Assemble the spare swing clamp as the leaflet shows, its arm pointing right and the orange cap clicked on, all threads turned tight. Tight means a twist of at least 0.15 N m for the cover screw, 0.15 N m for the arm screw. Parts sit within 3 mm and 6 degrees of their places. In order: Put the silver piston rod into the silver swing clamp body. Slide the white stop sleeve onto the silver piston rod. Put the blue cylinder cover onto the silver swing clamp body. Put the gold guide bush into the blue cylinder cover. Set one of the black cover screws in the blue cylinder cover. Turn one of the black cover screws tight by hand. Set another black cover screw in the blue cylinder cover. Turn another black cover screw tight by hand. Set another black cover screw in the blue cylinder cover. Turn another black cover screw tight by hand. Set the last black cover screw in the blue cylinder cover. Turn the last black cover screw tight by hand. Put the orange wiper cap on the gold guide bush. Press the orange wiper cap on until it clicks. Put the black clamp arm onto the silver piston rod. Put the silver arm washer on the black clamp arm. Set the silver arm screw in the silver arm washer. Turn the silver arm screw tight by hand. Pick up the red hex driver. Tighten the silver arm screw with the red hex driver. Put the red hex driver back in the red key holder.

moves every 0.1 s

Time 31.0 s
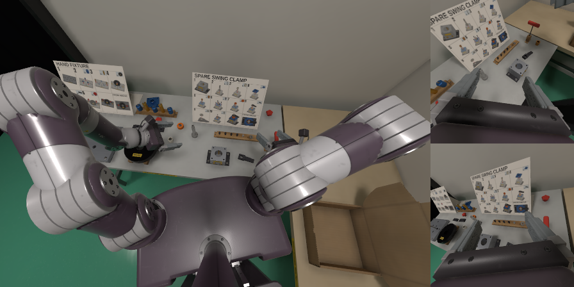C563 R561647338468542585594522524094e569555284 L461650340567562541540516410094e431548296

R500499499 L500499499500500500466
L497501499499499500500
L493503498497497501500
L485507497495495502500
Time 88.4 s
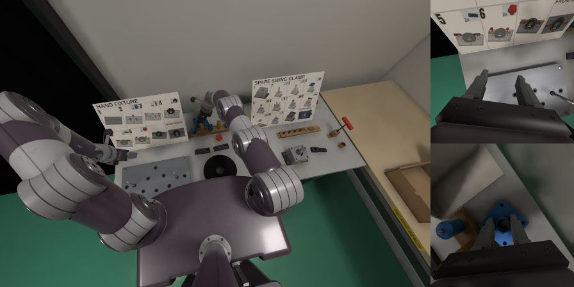C563 R479714406464593510526500597035e518618348 L398682332507593537598500483060e408562296

R501498499
R501493499
R501485498
R501473499
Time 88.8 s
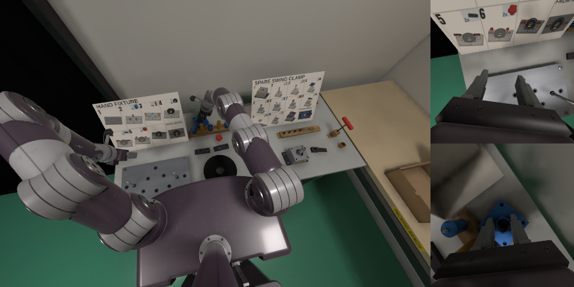C563 R479710406464593510526500597036e518615348 L398682332507593537598500483060e408562295

R501463498
R501457499
R501455499
R501457499
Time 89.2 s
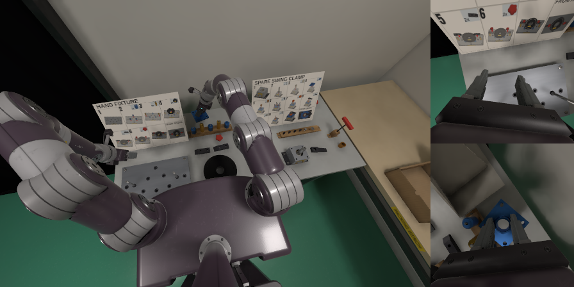C563 R479694406464593510526499597036e518599348 L398682332507593537598500483060e408562296

R501459499
R501469499
R501479499
R501489499
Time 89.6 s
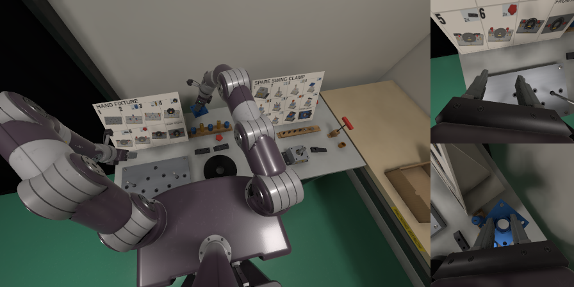C563 R479683406464593510526500597036e518589347 L398682332507593537598500483060e408562296

hold
hold
R501492498
R502485493
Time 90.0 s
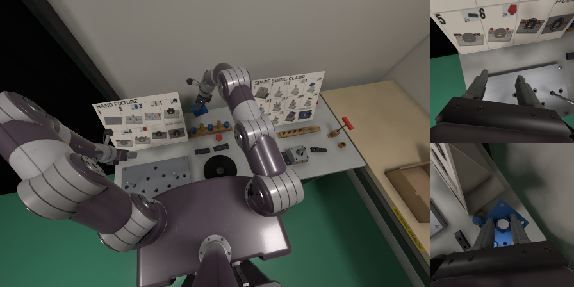C563 R479682406464593510526500597036e518588346 L398682332507593537598500483060e408562295

R505482479
R509485464
R511496455
R510507456
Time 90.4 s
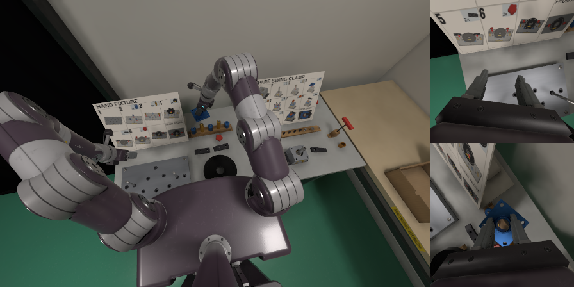C563 R482677392464592511526499597036e519574341 L398682332507593537598500483060e408562296

R506514471
R503514487
R502509496
hold
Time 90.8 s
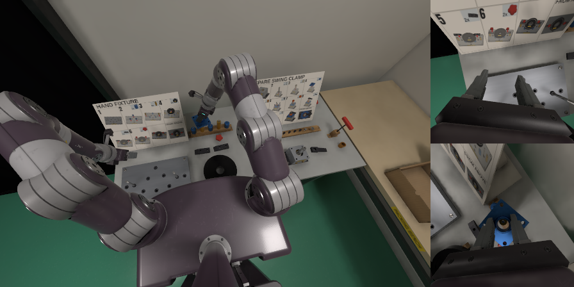C563 R483683386464593510526500597036e518574341 L398682332507593537598500483060e408562295

hold
hold
hold
hold
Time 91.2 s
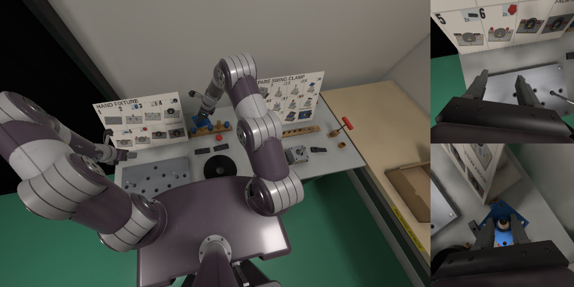C563 R483682386464593510526500597036e518574341 L398682332507593537598500483060e408562296

B500498500
B499493500
B497485500
B495477500
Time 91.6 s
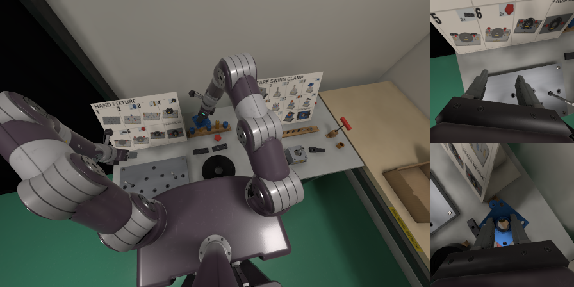C563 R484683386464593510526500597036e519574341 L399683332507593537598500483060e409562295

B493469500
B491461500
B490454500
B489448500
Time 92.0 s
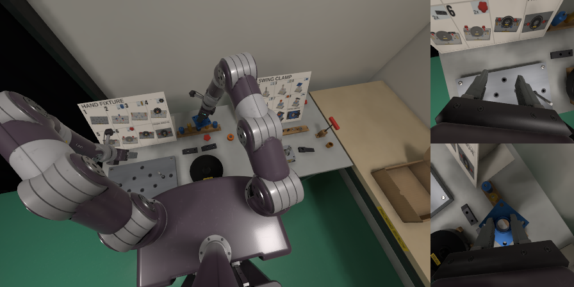C563 R483682386464593510526500597036e516573341 L398682332507593537598500483060e407561296

B487443500
B486439500
B486434500
B485431500
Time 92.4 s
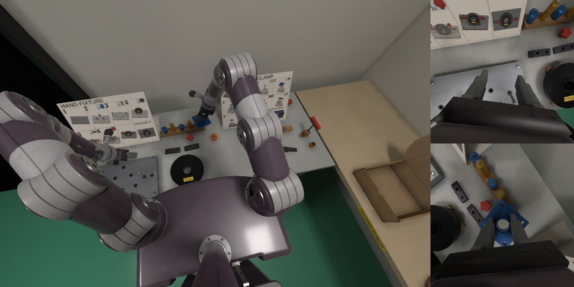C563 R483682386464593510526500597036e515573341 L398682332507593537598500483060e405562296

B484428500
B484429500
B485429500
B485429500
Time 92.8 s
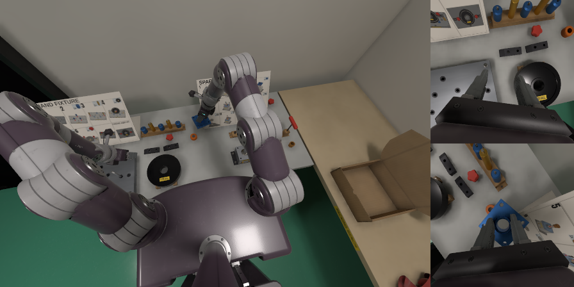C563 R482682386464593510526500597036e518574341 L397682332506593537598500483060e408562296

B485430500
B485433500
B486437500
B487441500
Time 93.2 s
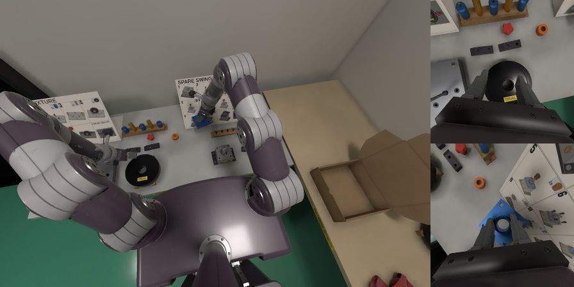C563 R482682386464593510526500597036e514574341 L397682332506593537598500483060e404562296

B488447500
B490453500
B491459500
B493466500
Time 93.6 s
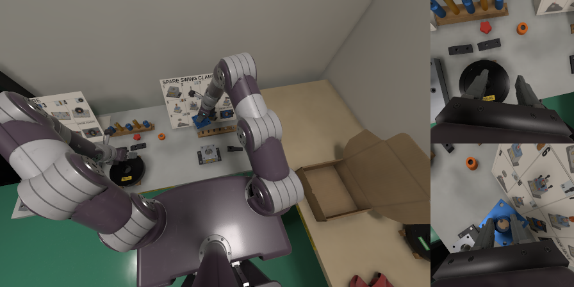C563 R482682386464593510526500597036e515574341 L397682332506593537598500483060e405562296

B494474500
B496482500
B498490500
hold
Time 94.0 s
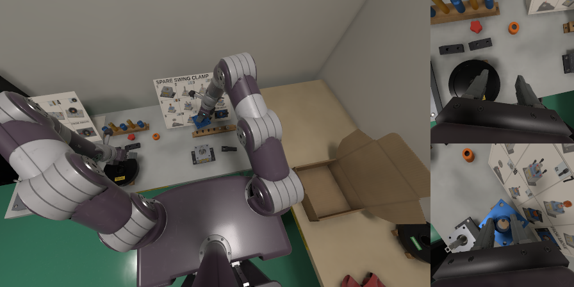C563 R482682387463593510526500597036e517574341 L397682332506593537598500483060e407562296

hold
hold
hold
hold
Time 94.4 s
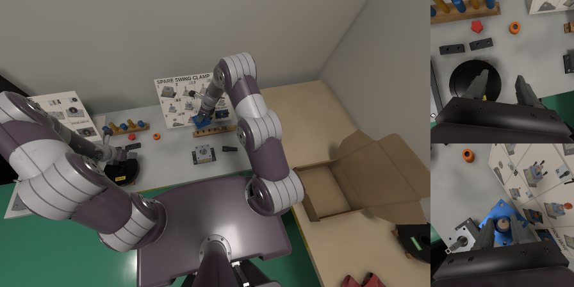C563 R483682386464593510526500597036e519574341 L398682332507593537598500483060e409562296

hold
hold
hold
hold
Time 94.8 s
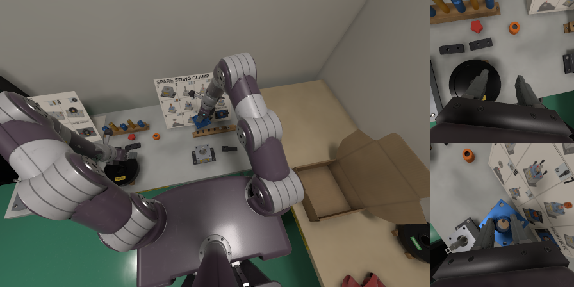C563 R483682386464593510526500597036e518574341 L398682332507593537598500483060e408562296

R502492497
R503486493500501500500
R507482481500505500500
R511482468500508500500
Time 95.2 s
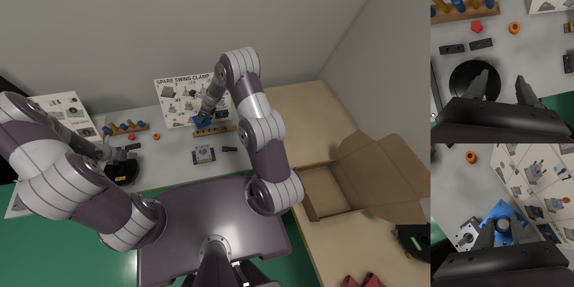C563 R484677381464593512530499595036e519568338 L398682331507593537598500483060e408562295

R515485457500511500500
R517490451500512500500
R517499451499512500500
R516506457499510500500
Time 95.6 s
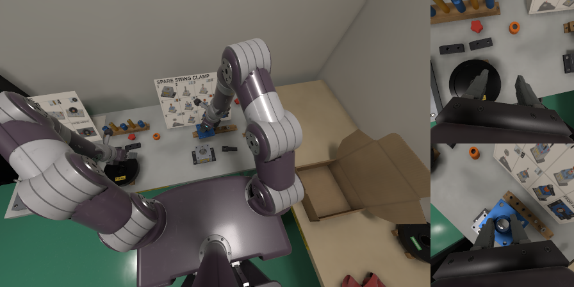C563 R490675363466592518546499589036e520558328 L398682332507593537598500483060e408562296

R512512471499507500500
R506513485
R503509494
hold
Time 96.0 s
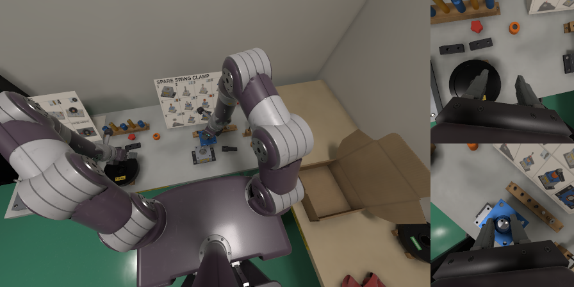C563 R492679358467593519549500587036e520561324 L398682332507593537598500483060e408562296

hold
hold
hold
hold
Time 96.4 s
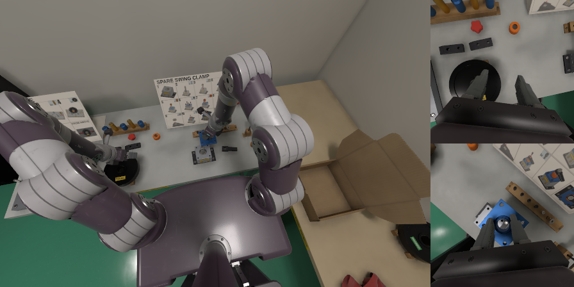C563 R492679358467593519549500587036e521560324 L398682332507593537598500483060e408562296

R497499493500501500500
R493499486
R487498475501500500500
R484501468501500500500
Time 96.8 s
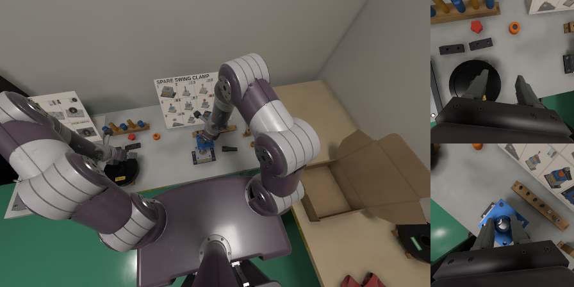C563 R487679350468592520550499586036e518560319 L398682332507593537598500483060e408562296

R488511475
R495522487
R499529496
R501529500
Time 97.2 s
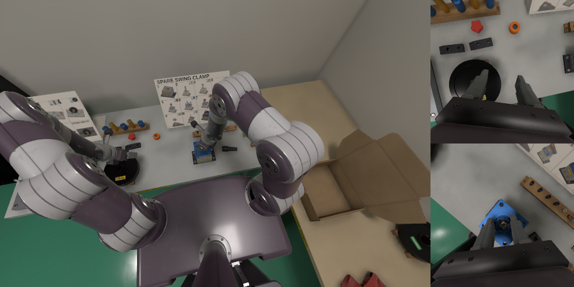C563 R484687346468592520550499586036e515568316 L398682332507593537598500483060e408562297

R502524500e496522507
R502517499
R502509498
hold
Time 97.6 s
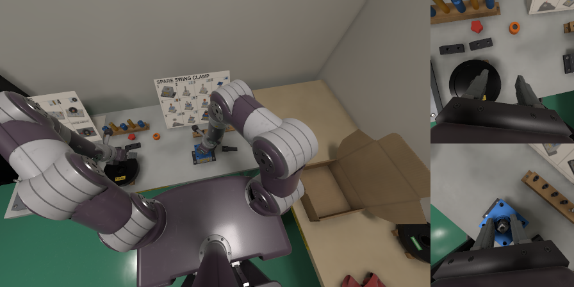C563 R485696346468593520550499586036e514576318 L398682332507593537598500483060e408562296

hold
R501498500
hold
hold
R501500499
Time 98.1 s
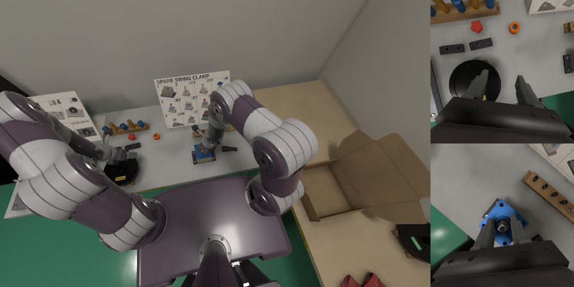C563 R485696346468593520550499586036e514576318 L398682332507593537598500483060e408562296

R501501499
R501502499
R501503500
R502503500
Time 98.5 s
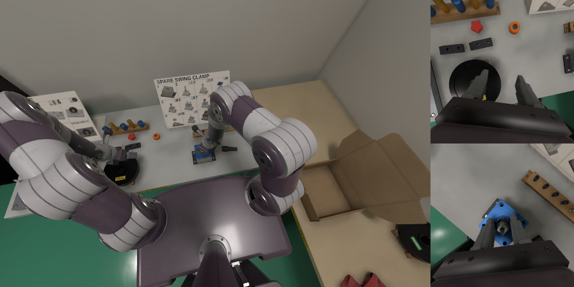C563 R484697346468592520550499586036e514577318 L398682332507593537598500483060e408562296

R502503499
R502502499
R501499499500500500500
hold
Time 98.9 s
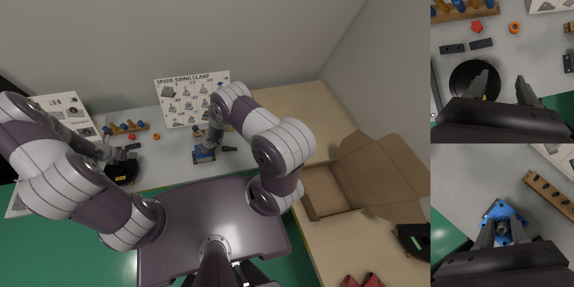C563 R485697346467592520550499586036e514577319 L398682332507593537598500483060e408562296

hold
hold
hold
hold
R501499499500500500515
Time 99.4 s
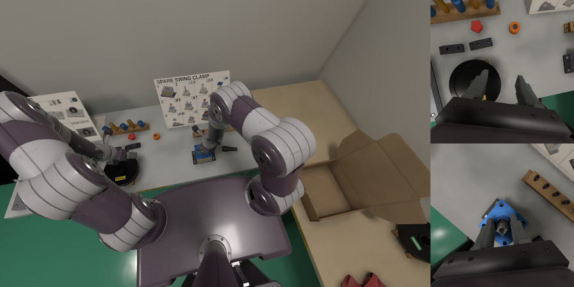C563 R484697346467592520550499586036e514577318 L398682332507593537598500483060e408562296

hold
hold
hold
R502497499
R502491499
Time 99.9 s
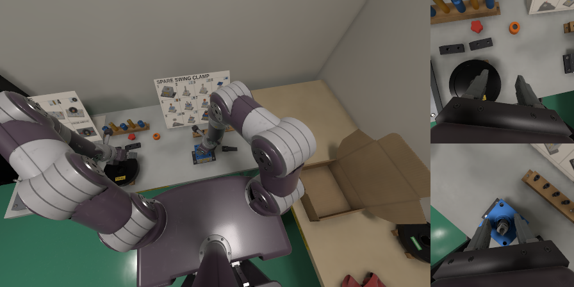C563 R484697346468592520550499586051e514577318 L398682332507593537598500483060e408562296

R503481499
R506467500500501500500
R516461503500504500500
R531467507500508500500
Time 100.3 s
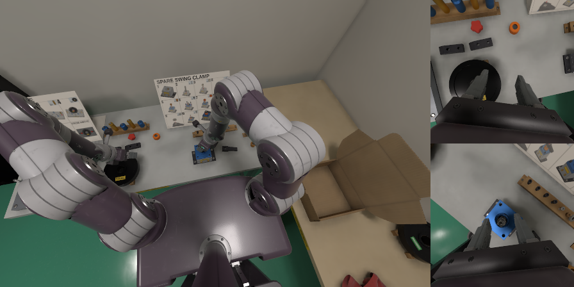C563 R487685347468592521552499585051e517566316 L398682332507593537598500483060e408562296

R545478510500511500500
R552489513500514499500
R554497513500515499500
R556499513500515500500
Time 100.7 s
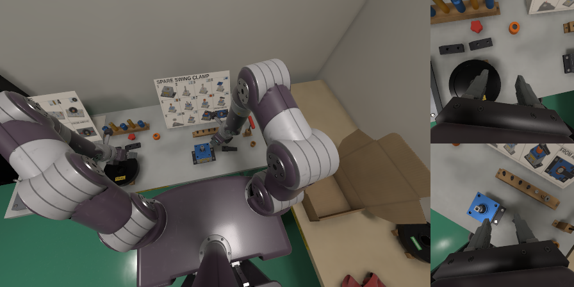C563 R504679351472592526565499576051e530560316 L398682332507593537598500483060e408562296

R556499513501515500500
R556498513501515500500
R556499513501515500500
R557499513501515500500
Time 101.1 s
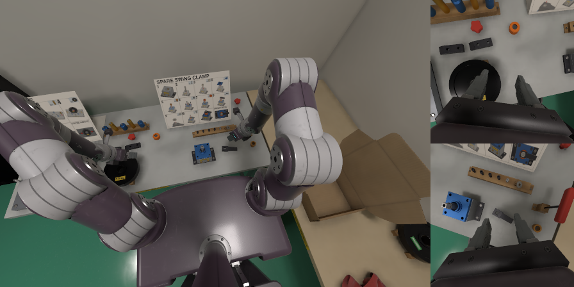C563 R530679357477592532581500559051e544560318 L398682332507593537598500483060e408562296

R557500514502515500500
R556502513502514500500
R551510512502513500500
R541527510501511500500e527525515
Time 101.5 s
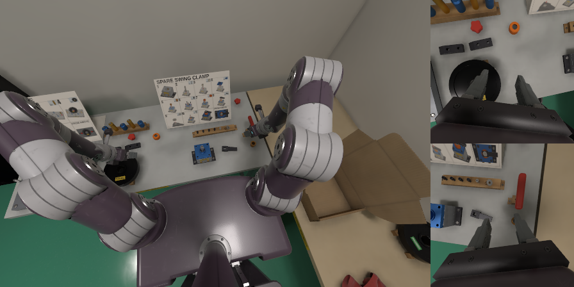C563 R553681362483591538591500542051e557562320 L397682332507593537598500483060e408562296

R527540506501508500500e520539516 Le499500500
R514547503
R505542500
R501530498
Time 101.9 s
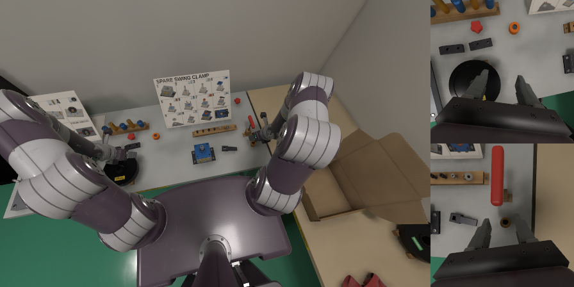C563 R560698363485590540593500536051e563578326 L397681332506593537598500483060e408561296

R501517498
R501507498
hold
hold
